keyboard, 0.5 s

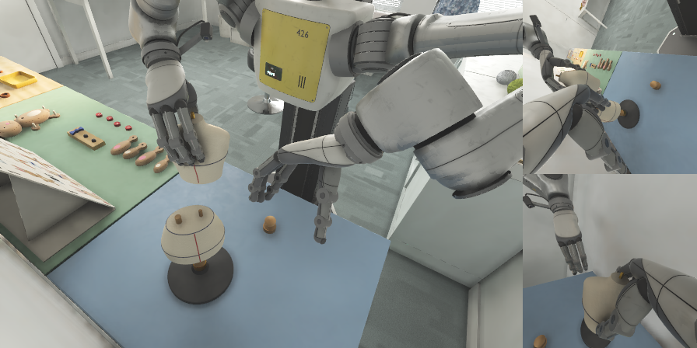R -100 303 398, 33 93 -16, 2 -18 -98, 75, tips 11 5 134, 25 96 136, 7 97 135, -11 95 131. L 66 332 268, -20 91 -35, 68 -13 -72, 104, tips 9 9 133, 25 -112 135, 7 -112 135, -11 -112 131. Base. Camera 602, 4 68 73, 100 -5 0

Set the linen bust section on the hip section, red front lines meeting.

R> a7 r8 s84 q19 x15
